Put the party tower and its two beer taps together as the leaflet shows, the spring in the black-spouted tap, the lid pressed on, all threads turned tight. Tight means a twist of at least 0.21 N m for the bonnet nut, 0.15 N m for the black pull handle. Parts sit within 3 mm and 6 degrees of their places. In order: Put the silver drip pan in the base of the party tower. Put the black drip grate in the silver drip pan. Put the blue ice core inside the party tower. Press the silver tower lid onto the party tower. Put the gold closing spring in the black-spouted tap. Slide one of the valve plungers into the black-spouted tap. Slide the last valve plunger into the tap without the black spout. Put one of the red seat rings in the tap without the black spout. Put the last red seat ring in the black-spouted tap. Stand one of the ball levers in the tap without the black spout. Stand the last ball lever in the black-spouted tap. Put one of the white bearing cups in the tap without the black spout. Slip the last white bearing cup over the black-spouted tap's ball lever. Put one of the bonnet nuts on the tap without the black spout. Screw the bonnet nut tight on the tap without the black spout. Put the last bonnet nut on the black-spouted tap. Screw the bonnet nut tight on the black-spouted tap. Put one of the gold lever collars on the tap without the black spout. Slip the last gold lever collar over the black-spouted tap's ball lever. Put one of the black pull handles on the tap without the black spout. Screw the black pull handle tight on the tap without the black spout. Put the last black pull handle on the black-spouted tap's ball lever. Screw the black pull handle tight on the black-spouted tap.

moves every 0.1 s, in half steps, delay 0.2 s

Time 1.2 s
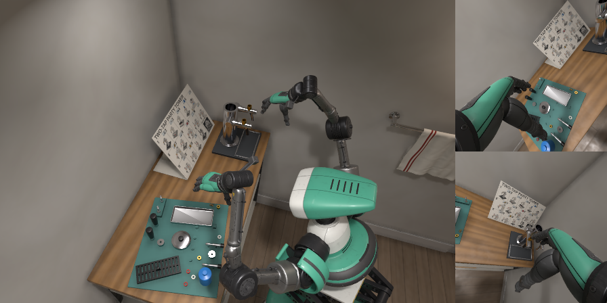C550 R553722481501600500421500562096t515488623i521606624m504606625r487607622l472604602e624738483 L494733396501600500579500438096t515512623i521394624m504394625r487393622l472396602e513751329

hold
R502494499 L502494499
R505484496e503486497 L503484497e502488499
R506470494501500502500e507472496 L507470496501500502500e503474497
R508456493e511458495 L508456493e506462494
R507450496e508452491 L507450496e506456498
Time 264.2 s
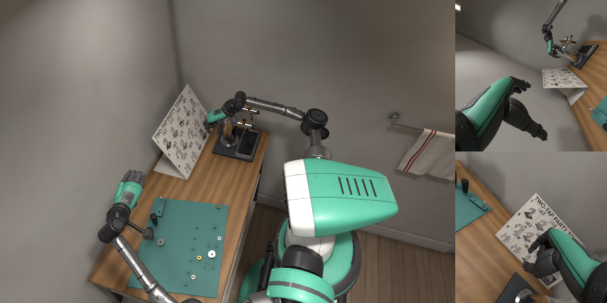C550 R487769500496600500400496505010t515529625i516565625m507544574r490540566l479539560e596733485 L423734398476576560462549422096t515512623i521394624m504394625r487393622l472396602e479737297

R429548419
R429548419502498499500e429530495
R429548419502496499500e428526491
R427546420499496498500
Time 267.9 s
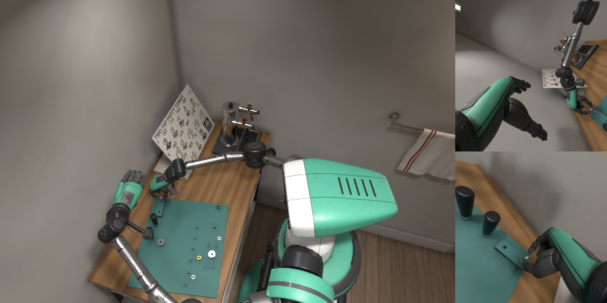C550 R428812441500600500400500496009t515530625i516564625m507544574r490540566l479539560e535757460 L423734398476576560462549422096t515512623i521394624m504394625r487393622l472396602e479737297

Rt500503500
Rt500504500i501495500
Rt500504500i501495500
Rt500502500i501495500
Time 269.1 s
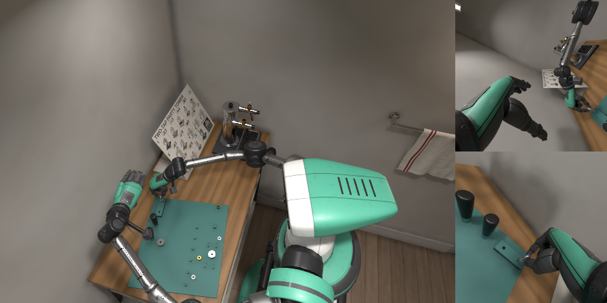C550 R428809441500600500400500496000t515538624i517556625m507544571r490540562l479539557e535756461 L423734398476576560462549422096t515512623i521394624m504394625r487393622l472396602e479737297

Rt501505499m500500499
Rl500501500
R502498499
hold
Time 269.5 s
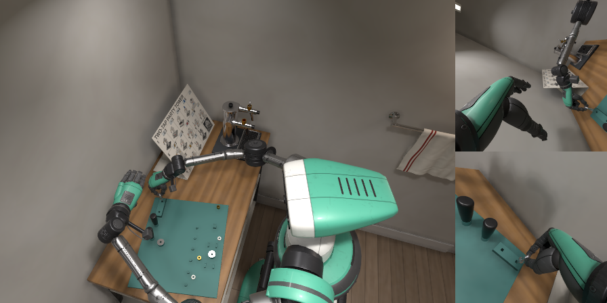C550 R428806441500600500400500496000t515538624i516556626m507544567r490541560l479540554e535755461 L423734398476576560462549422096t515512623i521394624m504394625r487393622l472396602e479737297

hold
R515486514500502500500
R534472529500504500500
R555456548501506502500
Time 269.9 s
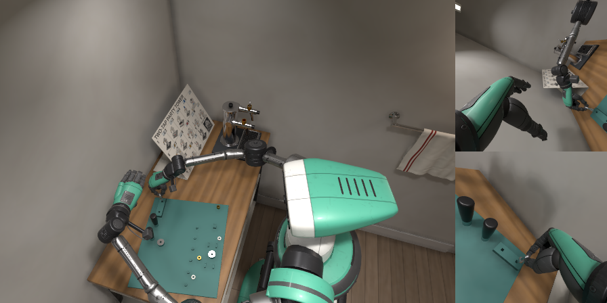C550 R428806441500600500400500496000t515538625i516556626m507544567r490541560l479540554e535755461 L423734398476576560462549422096t515512623i521394624m504394625r487393622l472396602e479737297

R566448557501506502500e566476559
R572440564498508501500e575470559
R576438564498508501500
R576438564500508500500
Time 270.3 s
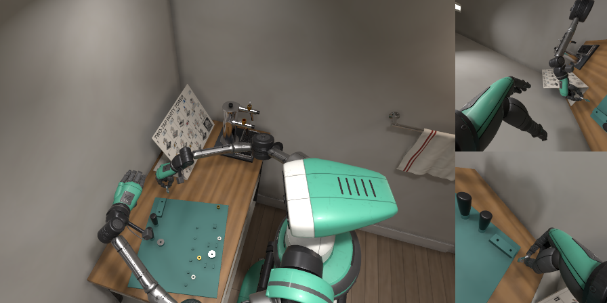C550 R438798449499600501400499500000t515538625i516556626m507544567r490541560l479540554e545753471 L423734398476576560462549422096t515512623i521394624m504394625r487393622l472396602e479737297

R576440564500508500500i501494498r500500501
R576440564500508500500t502507498i501493498r499501500
R577440566498508501500m500500499l500500499
R579440566498508501500
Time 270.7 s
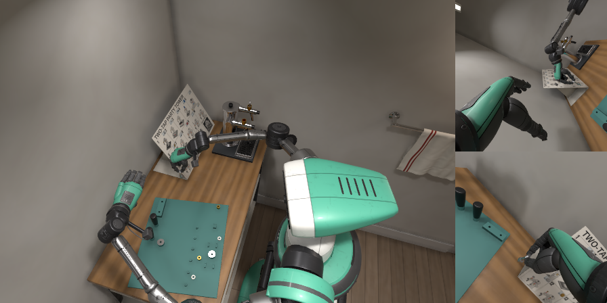C550 R451788461498600501400498505000t515538625i516556626m507544567r490541560l479540554e561747480 L423734398476576560462549422096t515512623i521394624m504394625r487393622l472396602e479737297

R579440566500508500500t501507498r500500499
R578438564500508500500
R576438564501508502500
R576440564501508502500
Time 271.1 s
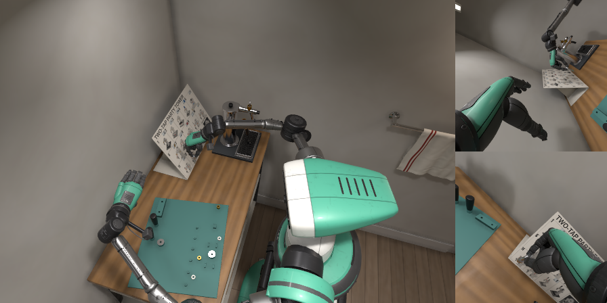C550 R469774476497600500401497512000t516538625i516556626m507544567r490542559l478540554e578740485 L423734398476576560462549422096t515512623i521394624m504394625r487393622l472396602e479737297

R578442564500508500500
R579442566498508501500t501506498i501494498
R579444566498508501500t501505498i501495498r500500501
R579448566500508500500m500500501l501500501
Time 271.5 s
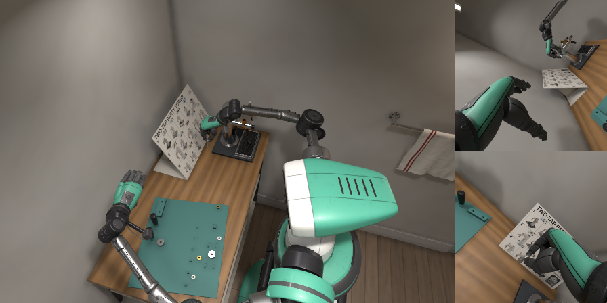C550 R483764487495600501401495517000t516538625i516556626m507544567r490541559l478540554e594733485 L423734398476576560462549422096t515512623i521394624m504394625r487393622l472396602e479737297

R581450565500508500500
R582454569501510502500e559482480
R583458571501510502500e550488480
R583468573500508500500
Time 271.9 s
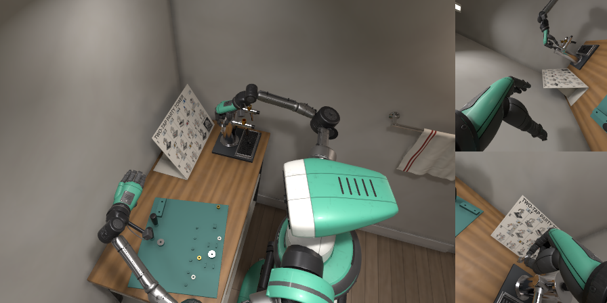C550 R501751502494600501403494523000t516538624i516556626m507544567r490541560l479540554e608727482 L423734398476576560462549422096t515512623i521394624m504394625r487393622l472396602e479737297

R583478571500508500500
R569498562500506500500
R553512551500506500500
R530524528
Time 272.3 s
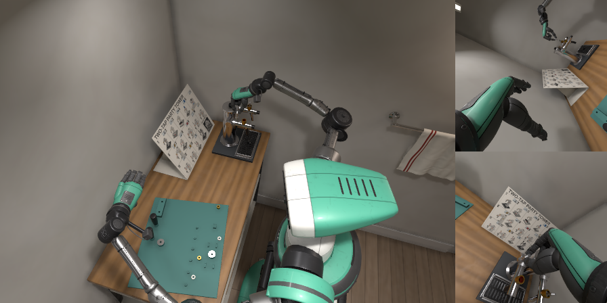C550 R518744517493600501405493529000t516538624i516556626m507544567r490541560l479540554e618724478 L423734398476576560462549422096t515512623i521394624m504394625r487393622l472396602e479737297

R512526511
R501520502
R500512500
hold
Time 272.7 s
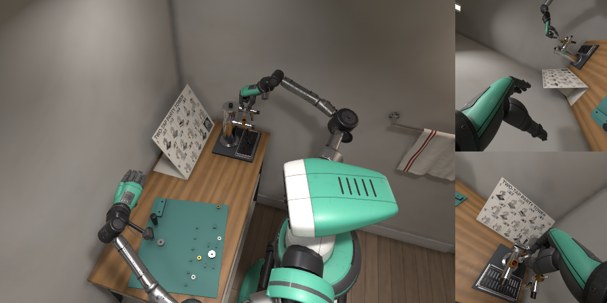C550 R526748524493600502405493532000t516538624i516556626m507544567r490541560l479540554e622723475 L423734398476576560462549422096t515512623i521394624m504394625r487393622l472396602e479737297

hold
hold
hold
hold
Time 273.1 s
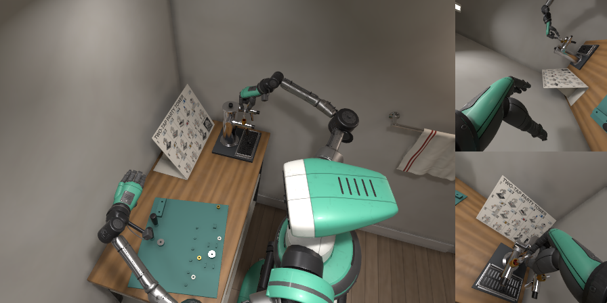C550 R526750524493600502405493532000t516538624i516556626m507544567r490541560l479540554e622723475 L423734398476576560462549422096t515512623i521394624m504394625r487393622l472396602e479737297

hold
R500506500
R500512500
R500514500
R500512500
R500512500
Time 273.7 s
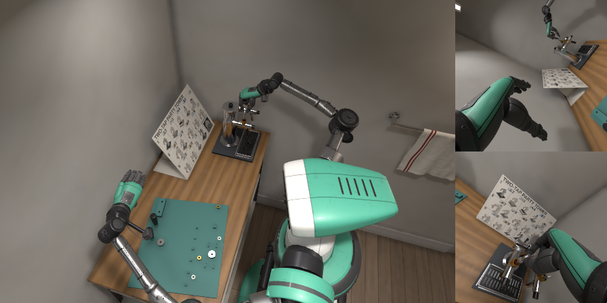C550 R526752524493600502405493532000t516538624i516556626m507544567r490541560l479540554e622723475 L423734398476576560462549422096t515512623i521394624m504394625r487393622l472396602e479737297

R502512499
R502514499
R500512500
R500510500
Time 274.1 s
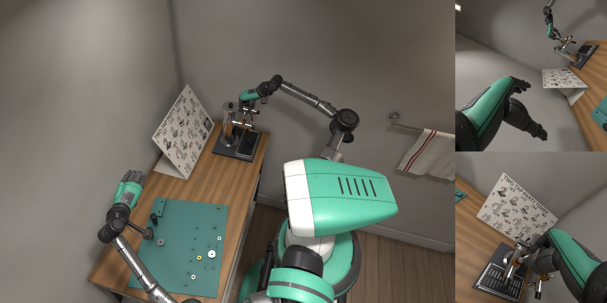C550 R526754524493600502405493532000t516538624i516556626m507544567r490541560l479540554e623723475 L423734398476576560462549422096t515512623i521394624m504394625r487393622l472396602e479737297

R500508500
R502506499
R500506500
R500504500
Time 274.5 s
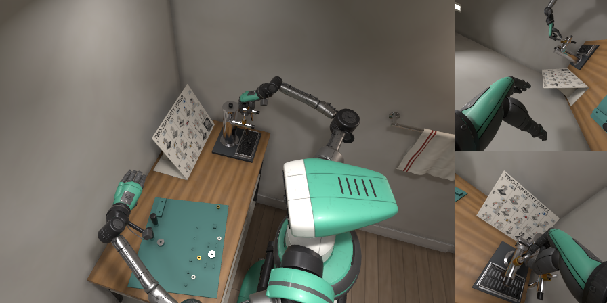C550 R526756524493600502405493532000t516538624i516556626m507544567r490541560l479540554e623723474 L423734398476576560462549422096t515512623i521394624m504394625r487393622l472396602e479737297

R500504500
R500506500
R500508500
R499508498
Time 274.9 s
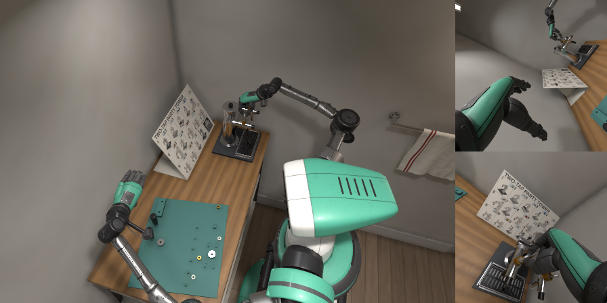C550 R526758524493600502405493532000t516538624i516556626m507544567r490541560l479540554e623723474 L423734398476576560462549422096t515512623i521394624m504394625r487393622l472396602e479737297

R501506497
R502506499
R500504500
R500502500
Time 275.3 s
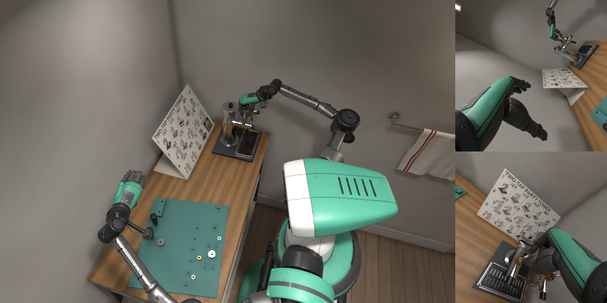C550 R526759524493600502405493532000t516538624i516556626m507544567r490541560l479540554e624723474 L423734398476576560462549422096t515512623i521394624m504394625r487393622l472396602e479737297

hold
R500500500
hold
hold
Rt500502499i500497499
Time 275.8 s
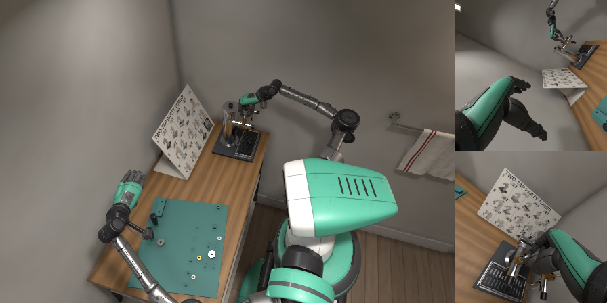C550 R526760524493600502405493532000t516538624i516556626m507544567r490541560l479540554e624723474 L423734398476576560462549422096t515512623i521394624m504394625r487393622l472396602e479737297

Rt500499500i500499500
Ri500501500
Rt500499500i500502500
Rt500498500i500503500
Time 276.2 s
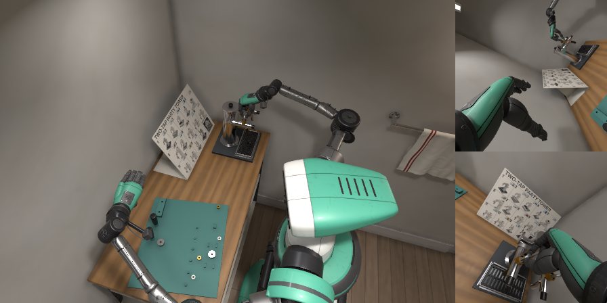C550 R526760524493600502405493532000t515536624i516556626m507544567r490541560l479540554e624723474 L423734398476576560462549422096t515512623i521394624m504394625r487393622l472396602e479737297

Rt500497500i500503500
Rt500492500i499508500m500500502r500500502l500500502
Rt500491500i499509500l500499503
Rm500500502r500500503l500499504
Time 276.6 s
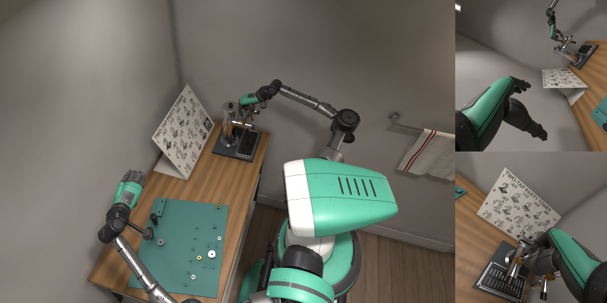C550 R526760524493600502405493532001t515535624i516559626m507544568r490541560l479540554e624723474 L423734398476576560462549422096t515512623i521394624m504394625r487393622l472396602e479737297

Rm500500502
Rm500500502r500500502
Rm499500502r500500502l500500501
Rm499500502
Rm500500502r500499501
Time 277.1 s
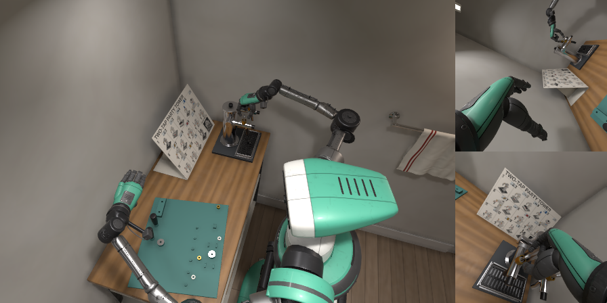C550 R526760524493600502405493532014t515526624i515567626m507544570r490541563l479539558e624723474 L423734398476576560462549422096t515512623i521394624m504394625r487393622l472396602e479737297

R500494500m500500502r500499501
R502482499m500500502
R502474499
R499476498
R499482498
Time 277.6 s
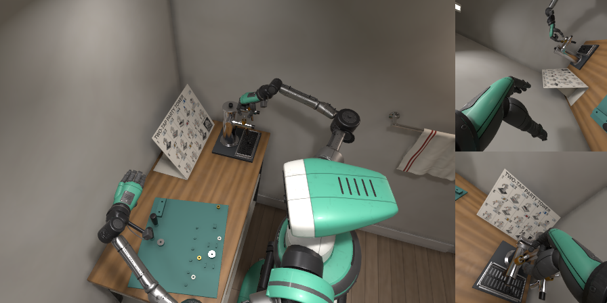C550 R526758524493600502405493532015t515526624i515568626m506544574r490540566l478539559e624723474 L423734398476576560462549422096t515512623i521394624m504394625r487393622l472396602e479737297

R500492500
hold
hold
hold
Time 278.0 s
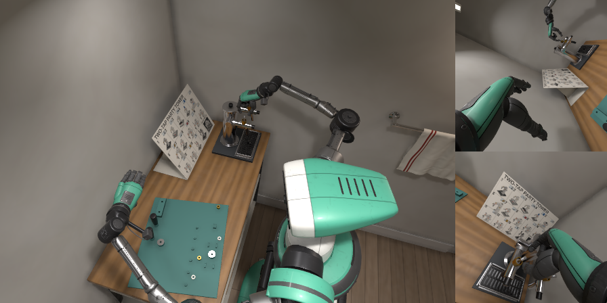C550 R526755524493600502405493532015t515526624i515568626m506544574r490540566l478539559e623723474 L423734398476576560462549422096t515512623i521394624m504394625r487393622l472396602e479737297

Rt499496501i499506501
Rt500485502i499518502
Rt500472501i500530500
Rt500468498i500531497
Rt500476497i501520496
Rt500487497
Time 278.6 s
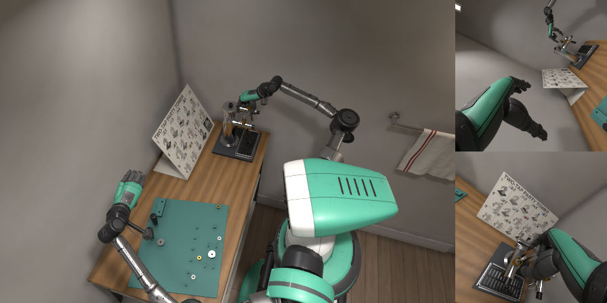C550 R526755524493600502405493532029t515517626i514580628m506544574r490540566l478539559e623723474 L423734398476576560462549422096t515512623i521394624m504394625r487393622l472396602e479737297

hold
hold
R488510483t500503501i500497501
R474524462t500509501i500492501
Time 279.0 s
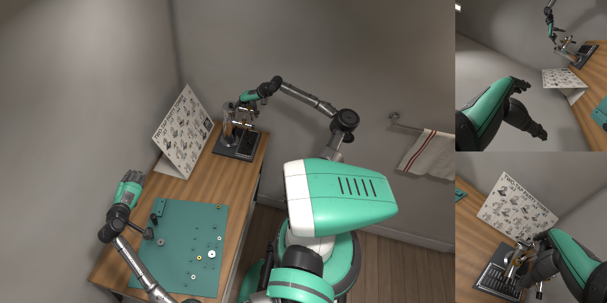C550 R526755524493600502405493532071t515488623i515605624m506544574r490540566l478539559e623723474 L423734398476576560462549422096t515512623i521394624m504394625r487393622l472396602e479737297

R460538437500502500500t500511501i500489501
R451548423500504500500t500512500i500488499
R448554413499504498500t500509497i499488491e488504508
R448556412499504498500t500511491i500486485
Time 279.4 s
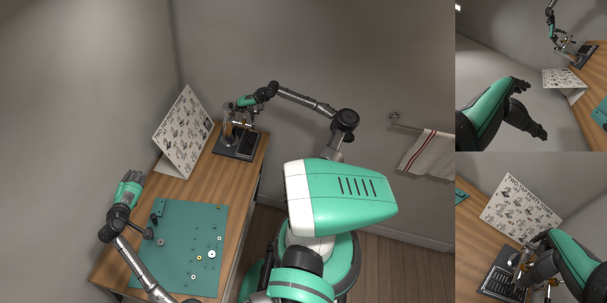C550 R521760517493600502406493532059t515496625i515597625m506544574r490540566l478539559e623722474 L423734398476576560462549422096t515512623i521394624m504394625r487393622l472396602e479737297

R449556411t501513483i501488484
R453560410497504499500i502490490
R455558409t501510490i502490496
R457556409500504500500t501510496i501495499
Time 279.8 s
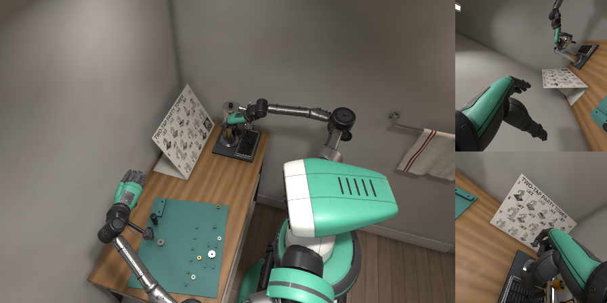C550 R510771499495600502406494535035t516511616i516579611m506544574r490540566l478539559e620723476 L423734398476576560462549422096t515512623i521394624m504394625r487393622l472396602e479737297

R459558408500504500500t501509499i500495500
R460558405499504498500t500503500
R462558405499504498500
R464558404t500499500
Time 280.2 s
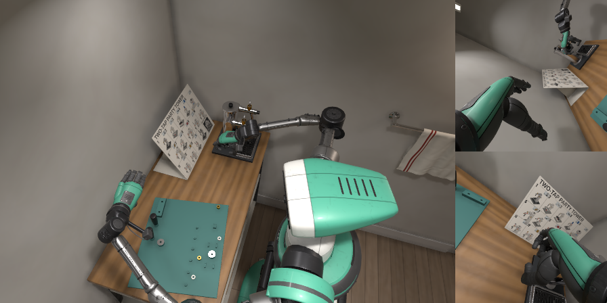C550 R503782483495600501407495537021t517521606i517571607m506544574r490540566l478539559e611727481 L423734398476576560462549422096t515512623i521394624m504394625r487393622l472396602e479737297

R471558404499504498500
R474556401t500501499i500497499m500500498r500500499l501500499
R479554400500504500500t500502500i500499500m500499500r500500501l501500500e421552501
R485554398500504500500t500502500i500499500m500499500r500500501
